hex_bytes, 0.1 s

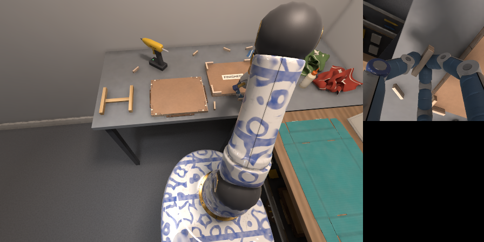R 291 628 483, 1 100 -5, -2 5 100, 7, tips 0 -12 147, 8 8 144, -8 8 145. Base. Head -6 60. Camera 702, 0 87 50, 100 0 0

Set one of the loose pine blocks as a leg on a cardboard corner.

9847E87EB8148007DDFFF800800800800800800800800800800800800800800
